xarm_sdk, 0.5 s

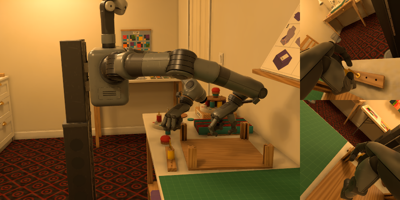R 490 -303 139, 0 0 -100, -100 -8 1, 29, tips 17 15 108, 27 78 109, 6 44 75, -13 40 66. L 317 -131 108, -8 -4 -100, 82 56 -9, 5, tips 17 -31 108, 25 -61 109, 6 -44 75, -13 -40 67. Base. Camera 72 -1464 560, 11 97 -22, 99 -12 -2
right.set_servo_cartesian([490.1, -303.4, 139.1, 179.7, -0.2, -85.5])
right.set_gripper_position(260)
right.move_thumb(16.9, 14.7, 108.0)
right.move_index(26.8, 77.6, 109.3)
right.move_middle(5.6, 43.6, 74.9)
right.move_ring(-13.1, 40.1, 66.3)
left.set_servo_cartesian([317.0, -131.3, 107.9, -175.0, -0.8, 124.4])
left.set_gripper_position(43)
left.move_thumb(17.3, -31.3, 107.7)
left.move_index(25.2, -61.2, 109.5)
left.move_middle(5.6, -44.0, 74.6)
left.move_ring(-13.1, -40.1, 66.6)
base.move(0.0, 0.0, 0.0)

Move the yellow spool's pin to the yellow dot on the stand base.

right.set_gripper_position(261)
right.move_thumb(17.0, 14.5, 108.4)
right.move_index(26.8, 77.7, 109.3)
right.move_middle(5.6, 43.6, 75.0)
right.move_ring(-13.2, 40.0, 66.4)
left.set_servo_cartesian([295.2, -232.0, 91.3, -174.3, -0.3, 129.7])
left.set_gripper_position(42)
left.move_index(25.4, -60.3, 109.4)
left.move_middle(5.6, -43.8, 74.2)
left.move_ring(-13.1, -40.0, 66.3)
